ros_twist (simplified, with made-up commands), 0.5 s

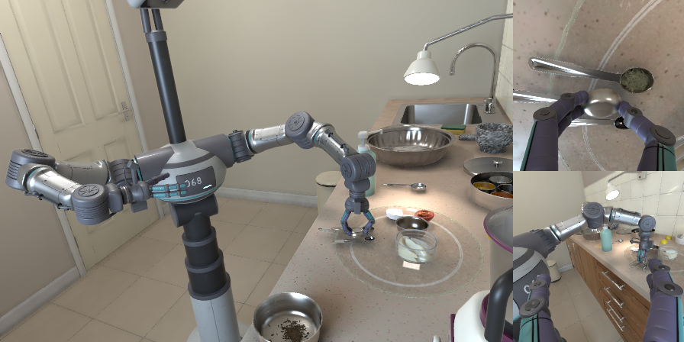R 294 -95 232, -15 99 -7, 99 14 -4, 83, tips 0 -50 96, 8 49 97, -8 49 97. L 433 298 24, -2 -2 -100, 64 77 -3, 27, tips 0 22 96, 8 -14 97, -8 -17 97. Camera 1018 -223 509, -85 39 -36, 45 88 -12

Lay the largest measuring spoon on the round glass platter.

right_twist: {linear: {x: 0.000, y: 0.000, z: 0.000}, angular: {x: 0.00, y: 0.00, z: 0.00}}
right_gripper: {position: 0.083}
right_thumb: {thumb_x: 0.000, thumb_y: 0.000, thumb_z: 0.000}
right_index: {index_x: 0.000, index_y: 0.000, index_z: 0.000}
right_middle: {middle_x: 0.000, middle_y: 0.000, middle_z: 0.000}
left_twist: {linear: {x: -0.001, y: 0.002, z: 0.016}, angular: {x: 0.00, y: 0.00, z: 0.00}}
left_gripper: {position: 0.012}
left_thumb: {thumb_x: 0.000, thumb_y: 0.000, thumb_z: 0.000}
left_index: {index_x: 0.000, index_y: 0.000, index_z: 0.000}
left_middle: {middle_x: 0.000, middle_y: 0.000, middle_z: 0.000}
